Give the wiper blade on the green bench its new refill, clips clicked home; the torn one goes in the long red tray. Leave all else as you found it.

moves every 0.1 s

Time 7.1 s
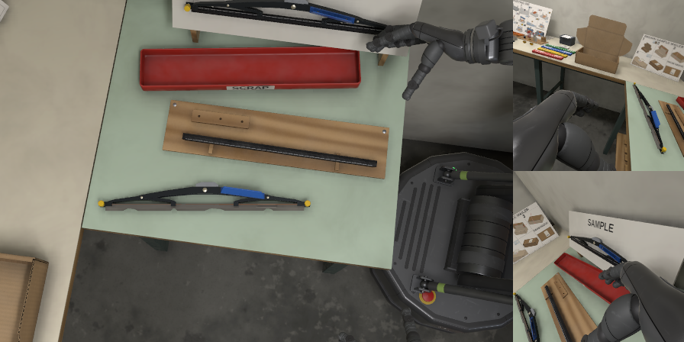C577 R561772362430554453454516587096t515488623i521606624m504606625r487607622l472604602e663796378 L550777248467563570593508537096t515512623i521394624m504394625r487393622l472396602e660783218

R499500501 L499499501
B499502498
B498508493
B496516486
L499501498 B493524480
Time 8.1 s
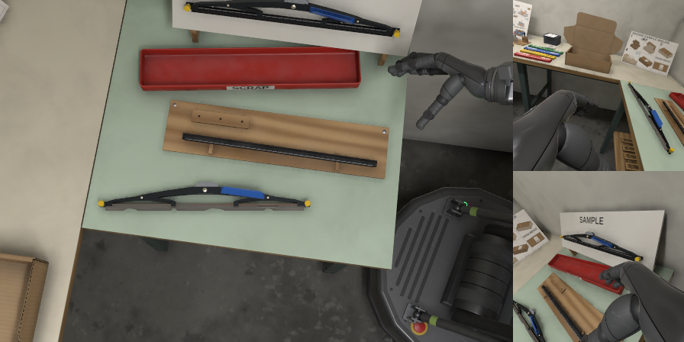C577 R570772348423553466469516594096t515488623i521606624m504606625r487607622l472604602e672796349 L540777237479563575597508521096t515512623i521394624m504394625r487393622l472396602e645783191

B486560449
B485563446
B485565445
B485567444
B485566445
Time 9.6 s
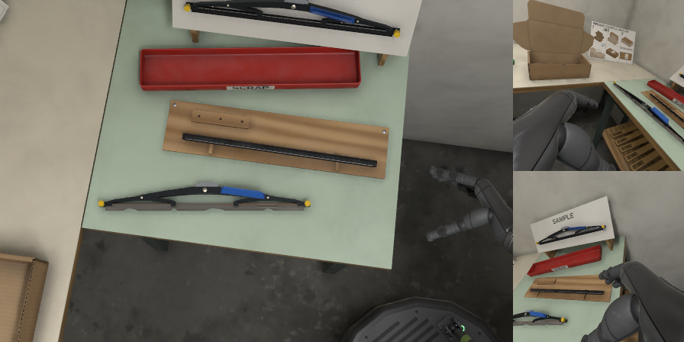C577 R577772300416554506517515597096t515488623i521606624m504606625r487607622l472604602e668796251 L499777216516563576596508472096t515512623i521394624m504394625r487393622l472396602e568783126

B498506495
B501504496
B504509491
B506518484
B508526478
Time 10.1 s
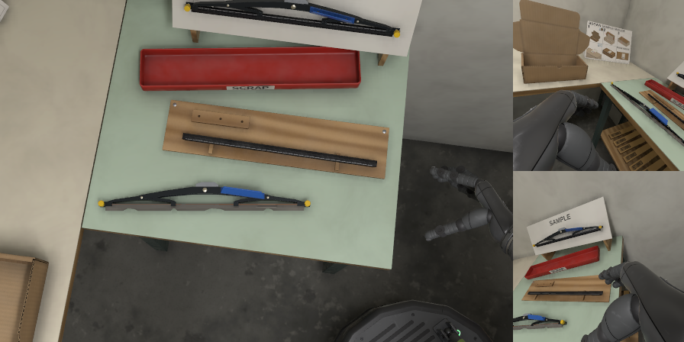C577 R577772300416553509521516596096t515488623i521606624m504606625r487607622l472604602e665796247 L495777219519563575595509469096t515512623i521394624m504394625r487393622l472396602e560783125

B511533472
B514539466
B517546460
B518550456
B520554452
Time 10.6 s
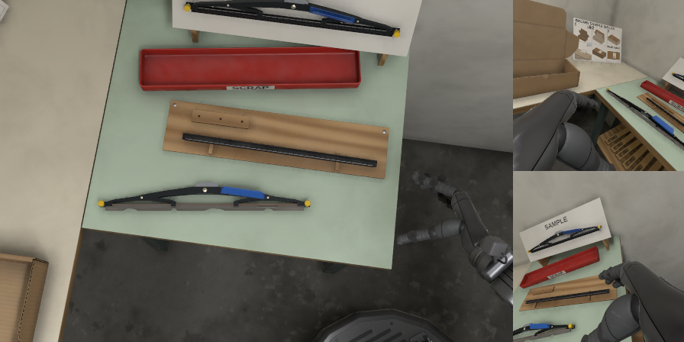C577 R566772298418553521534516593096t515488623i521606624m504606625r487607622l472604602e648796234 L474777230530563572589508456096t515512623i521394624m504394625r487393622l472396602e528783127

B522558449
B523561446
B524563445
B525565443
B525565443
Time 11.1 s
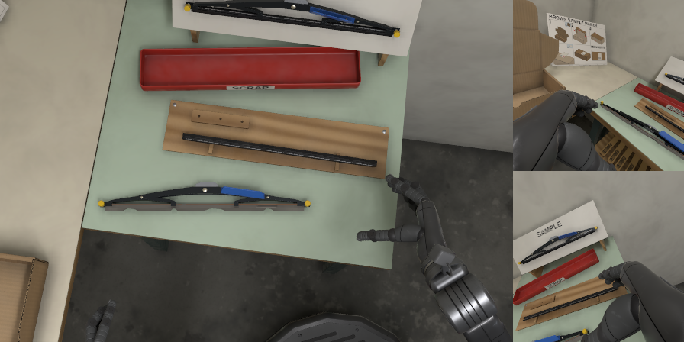C577 R551772298424554537552516584096t515488623i521606624m504606625r487607622l472604602e619796220 L447777250544563564578508438096t515512623i521394624m504394625r487393622l472396602e481783139

B524563443
B524562444
B523560447
B521556451
B519552455
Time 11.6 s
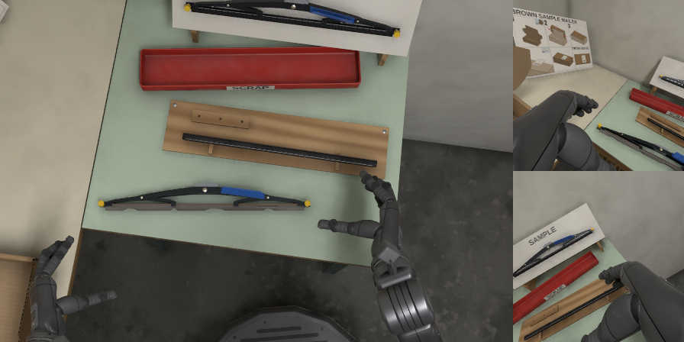C577 R538772302433554552568516572096t515488623i521606624m504606625r487607622l472604602e589796211 L426778275556563554565508424096t515512623i521394624m504394625r487393622l472396602e437783160

B517547459
B515541464
B513535468
B510528474
B507521481
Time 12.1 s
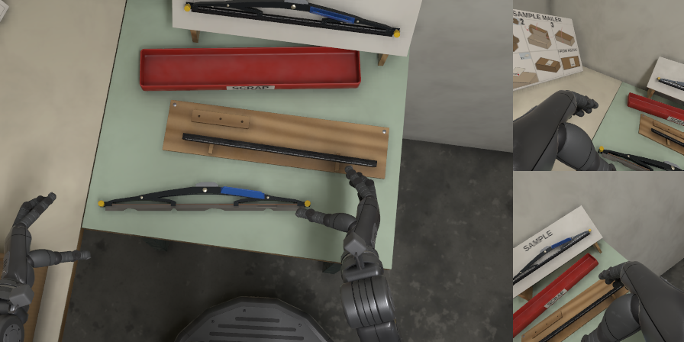C577 R531772305440554559576516563096t515488623i521606624m504606625r487607622l472604602e569796208 L417778292562563547555508417096t515512623i521394624m504394625r487393622l472396602e412783177

B504514488
B502507495
hold
hold
hold
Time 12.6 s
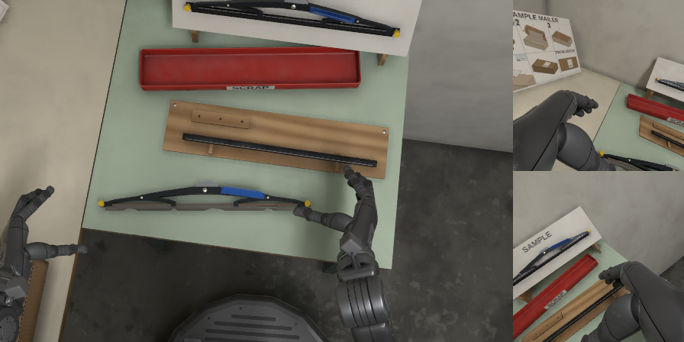C577 R530772305441553560577516562096t515488623i521606624m504606625r487607622l472604602e565796208 L416777294562563546554508416096t515512623i521394624m504394625r487393622l472396602e407783180

hold
hold
hold
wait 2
Lt502499500i500498499
Lt527482502i501494497m500494499r500498500
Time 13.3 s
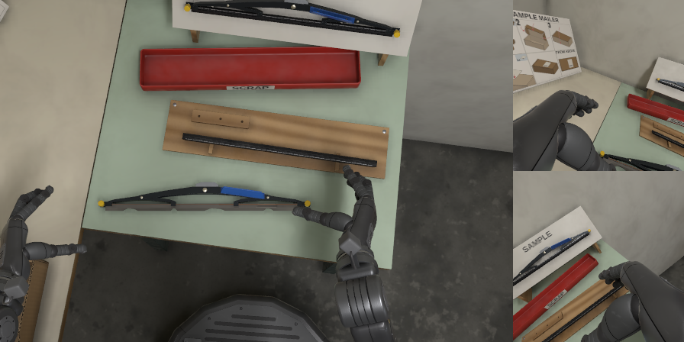C577 R530772305441554560577516562096t515488623i521606624m504606625r487607622l472604602e565796208 L416777294562563546554508416096t515512623i521394624m504394625r487393622l472396602e407783180

Lt554452492i503477487m500480496r499489496l498497498
Lt557424473i505467478m500466488r497476488l495493495
Lt526411455i505467474m500466484r496471483l491486489
Lt490427458i503478480m500478485r497480486l490484485
Lt478457473i501490490m501489491r498490492l493488488
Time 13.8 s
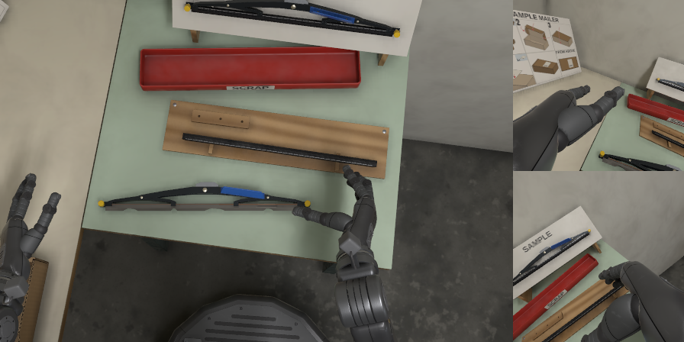C577 R530772305441554560577516562096t515488623i521606624m504606625r487607622l472604602e565796208 L416777294562563546554508416042t574415585i526361602m504354610r484363606l464384594e407783180

Lt489484489i500500499m501495495r499495495l497495494
Lt498502503i495517515m500513509r499502502l499500500
Lt495517511i490549528m499559520r501534517l501514509
Lt484531513i491577524m500596494r505582507l507552512
Lt472541505i496574511m502586460r507592467l515576487
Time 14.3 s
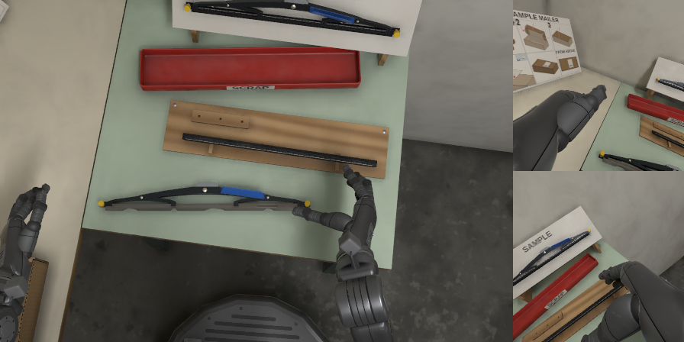C577 R530772305441554560577516562096t515488623i521606624m504606625r487607622l472604602e565796208 L416777294562563546554508416000t554414587i517403626m503409625r485398620l463400602e407783180

Lt469541495i500544500m503547453r506562448l514562461
Lt478527493i501517497m502512473r503520457l512528458
Lt487515497i500505499
Lt496504498i500504499m500501495r500500495
Lt498502499i500504499l500500498
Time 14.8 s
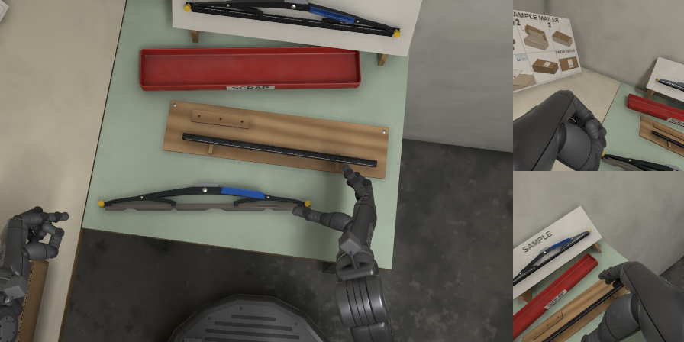C577 R530772305441554560577516562096t515488623i521606624m504606625r487607622l472604602e565796208 L416777294562563546554508416000t523454582i517449626m506456578r490459567l477462561e407783180

Ri498500500m500487500r500495501 Lt498502498
Ri496500500m500461491r500472499l501485506 Lt499501499
Ri495500500m501443468r501440477l505454502 Lt499501499
Rm502453453r502441452l507437478 Li500501500
Ri498500500m502476459r505465447l506452454
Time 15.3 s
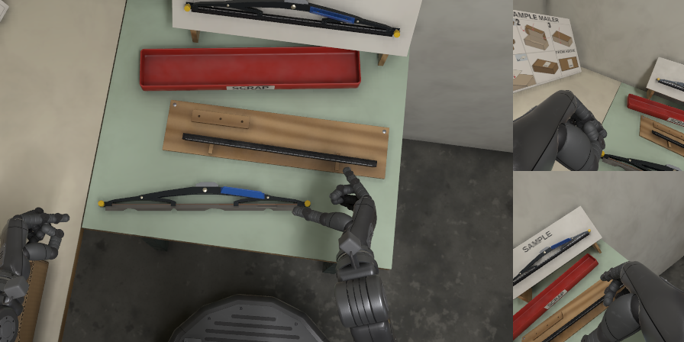C577 R530772305441554560577516562074t515488623i516605624m505549596r488548600l474558604e565796208 L416777294562563546554508416000t522456581i517452625m506457574r490459566l477462560e407783180

Rr503492467l505480457
Rr500499491l501499478
Rr500500498l501500496
Rt500501500i500499500r499500498l500501497 L502500501500501501500
R501500501500499499500t500511503i500489503m500500498r500500497l500500497 L505500502501503502500
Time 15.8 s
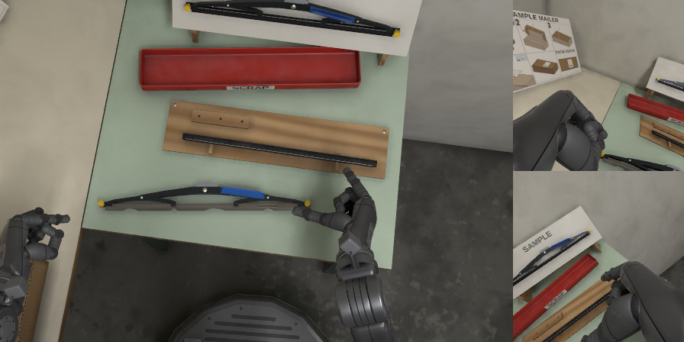C577 R530772305441554560577516562071t515488623i516605624m506543575r490540568l479538562e565796208 L416777294562563546553509416000t522456580i517453624m506457574r490459566l477462560e407783180

R501501502500497499500t500503501i500497501m500501500r500500498l500501498 L509500503501505504500
R501501502500495498500t500503501i500498501 L515500505502508506500
R502502502500493497500t500501500i499500500m500500501 L520500506503511508500
R503502503499492496500t500511502i500488502m500500499r500501499l500500499 L522500506503513509500
R502503503499491495500t500502500i500497500m500499500r500501500l500500499 L524500506503514509500
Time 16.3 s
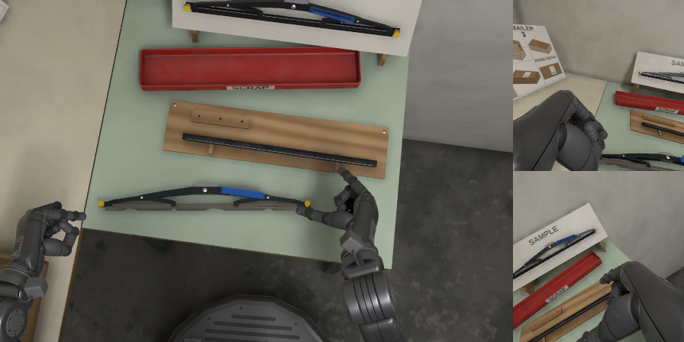C577 R530773305438557554571512569059t515496625i515597626m506544574r490540566l479539560e571795210 L424778295561569539537518409000t522456580i517453624m506457574r490459566l477462560e403782183

R501503502500490495500t500502499i500498499 L524500507504514509500
R502503502500489495500i500501499m500500501r500500501 L524501507504515510500
R502503503499489495500t500502499i500498499l500500501 L524501506504514510500
R502503503499489495500t500504500i500496500 L524501506503514510500
R501504503500490496500 L524501507503514509500
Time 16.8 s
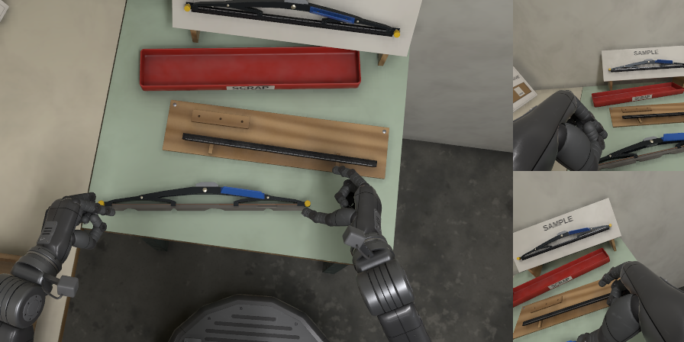C577 R530775306434563541557507582053t515500624i515592625m506544575r490540566l479539560e581791213 L436779298557577528508529405000t522456580i517453624m506457574r490459566l477462560e395780191

R501505503500490496500t500517501i500484501m500500498r500500498l500500498 L524502507503514509500
R501506503500489495500t500503500i500497500m500500499r499500500l501500500 L524503506504514510500
R502506503500489495500t500502500i500498500 L524504506504514510500
R501508503499490495500t500498499i500501499m500500501r500500501l500500501 L525505507504514510500
R501509503499490495500t500512499i501487499m500500499r500500499l500500499 L526506507503514509500
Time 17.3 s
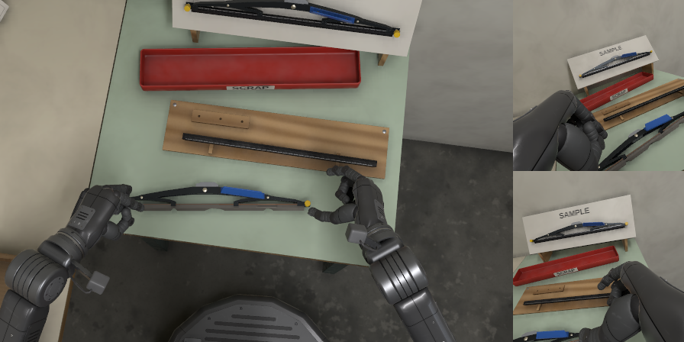C577 R530778306434569528541503591043t515507625i515585626m506544574r490540566l479539560e590787215 L449782300548585520478534409000t522456580i517453624m506457574r490459566l477462560e389778204

R501511503500489495500t500501500i500499500m500500501r501500500l500500499 L528507507503514509500
R501513503500489495500t500504500i500498500l501500500 L529508507504514509500e503504529
R501514502500490495500i499502500m500500501r500500501l500500501 L529509506504514510500e506505529
R501515502499490495500t500503500i500496500 L530511506503514510500
R501516502499490496500t500504500 L529512507503514510500
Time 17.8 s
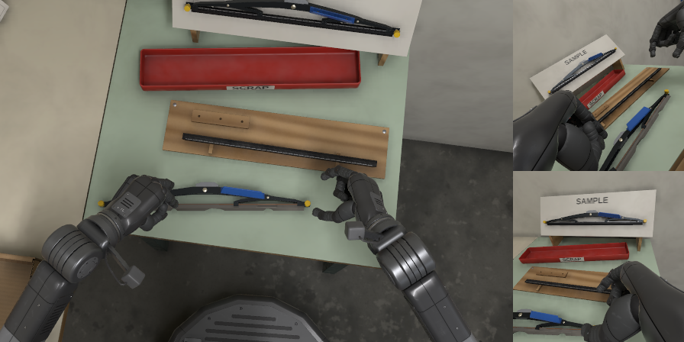C577 R531786307437576514523501597033t515513625i515580625m506544574r490540566l479539560e597782217 L464787303537592514449533420000t522456580i517453624m506457574r490459566l477462560e390780220

R501516503500490496500t500509499i500491499m500500499r500500499l500500499 L529512507504514509500
R500516502500490495500t500501500i500499500m499500500r500500499l501500500 L529512506504514509500
R500515502500491495500t500504500i500496500m499500500 L528512506504514509500
R500512502500492496500t500504500i500495500m500500501e508492506 L526511506503513509500
R500509501500494498500t501517497i502483497m501500498r500500498l500500498 L523510504503511507500
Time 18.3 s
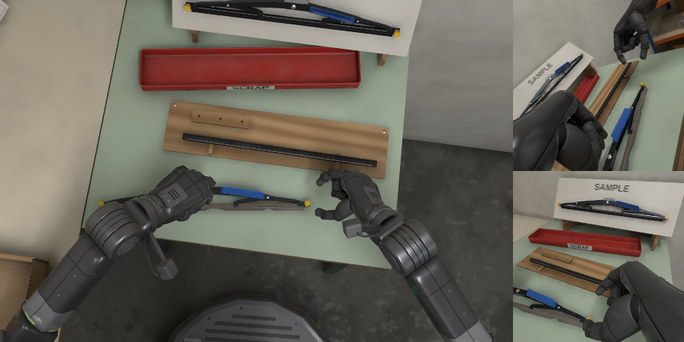C577 R531794308441581503505500600024t515519624i516573625m506543574r490540566l479539560e601779219 L478794306524596513426527439000t522456580i517453624m506457574r490459566l477462560e397781235

R500506501500496499500t500502500i500497500m501500500r500500501l499500500 L516506503502507505500
R500503500500498499500t500505499i500495499r500500501l499500500 L509503501501504503500
R500500500500499499500t499496501i498506501l500500501 L504501501
L501500500
hold
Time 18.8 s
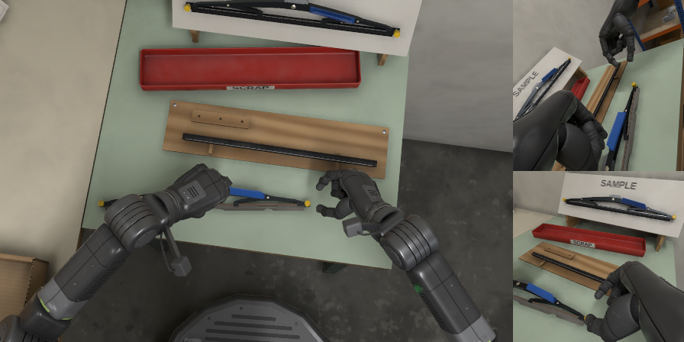C577 R531796308443582501501500600015t515525624i515568625m507543574r490540566l478539559e602778220 L483796307520597513420524445000t521456580i517453624m506457574r490459566l477462560e400782240

hold
hold
R497505500 L503507501
R495512501 L507516502
R492521501500499500500 L511526503
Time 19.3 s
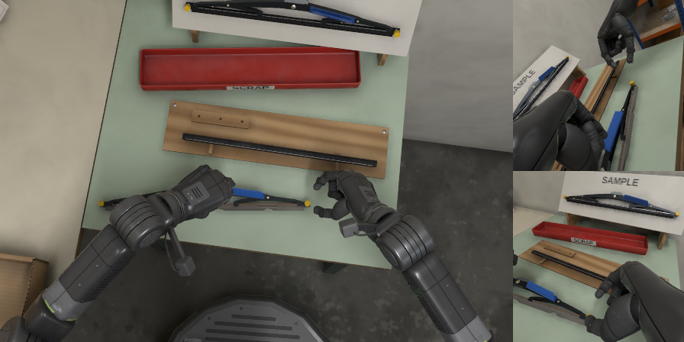C577 R530800308443582501501500600017t515525624i515569625m507543574r490540566l478539559e601779220 L485801308520597513420524445000t521456580i517453624m506457574r490459566l477462560e402783239

R491526501 L513530503
R492525501 L511527502500499500500
R495519501 L506519501
R497515501 L502513501
R499513500 L500511501
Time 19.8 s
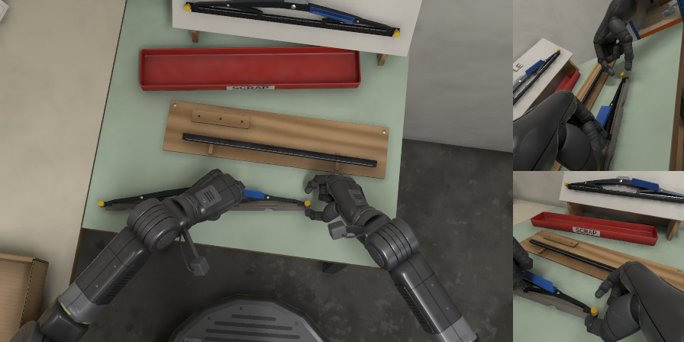C577 R527811309443582500500500600017t515525624i515569625m507543574r490540566l478539559e597782218 L489812309520597513420524444000t521456580i517453624m506457574r490459566l477462560e406786236

R499512499 L500510500
R500510500 L500509500
R500506500 L499508499
L499508499
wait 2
Li499497501
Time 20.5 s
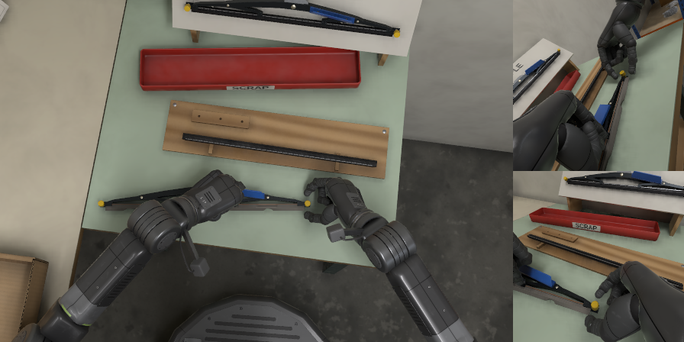C577 R527815308443582500500500600017t515525624i515569625m507543574r490540566l478539559e596783217 L489814309521597515421525444000t521456580i518454624m506457574r490459566l477462560e406786236

hold
R500499502 Li499496501
Li499495502
R500500502
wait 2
Li499496501
R500500502t500502500i500498500
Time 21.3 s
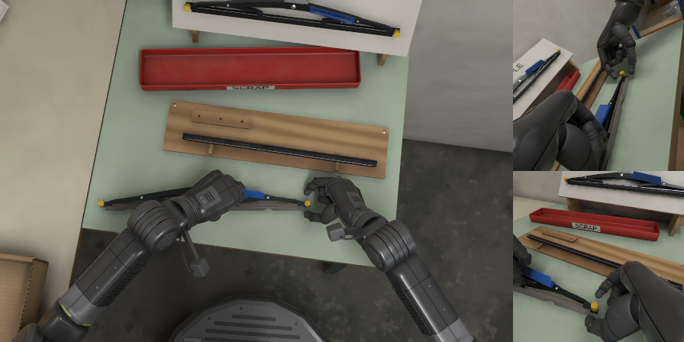C577 R527815309443582500500500600017t515525624i515569625m507543574r490540566l478539559e596783217 L489814309521597515421525444000t521456580i517454624m506457574r490459566l477462560e406786236

Rt500504500i500496500 Li500497501
Rt500504500 Li499495502
Rt500504500i500496500
Rt500503500i500496500 Li499496501
Rt500503500i500496500 Li499495502
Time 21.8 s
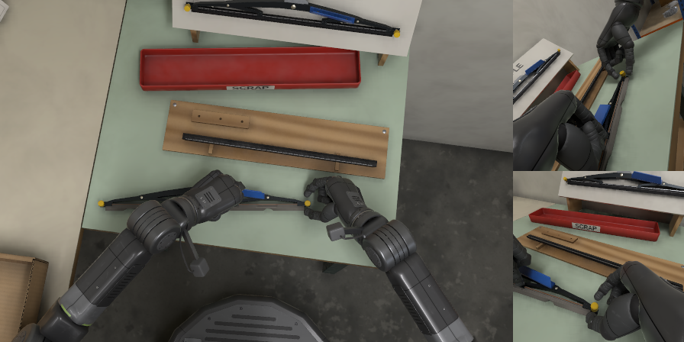C577 R527815309443582500500500600009t515530624i515564625m507543574r490540566l478539559e596783218 L489814309521597515421525444000t521456580i517454624m506457574r490459566l477462560e406786236

Rt500503500i501496500
Rt500503500i501496500
Rt500503500i501496500
Rt500503500i500496500 Li499496501
Rt500499500i500496500
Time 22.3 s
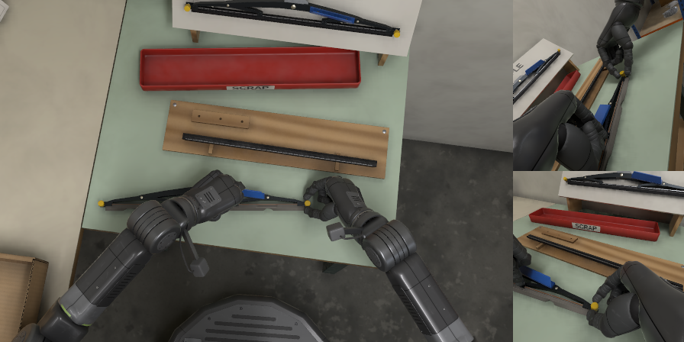C577 R527815309443582500500500600003t515533624i516559625m507543574r490540566l478539559e596783218 L489814309521597515421525445000t521456580i517453624m506457574r490459566l477462560e406786236

Ri500496500
Rt500504499i500497499 Li499495502
Rt501513496i502489495m500500498r500500498l501500498
Rt502521493i504482492m500500497r500500497
Rt502522492i504480491m500500497l501500497
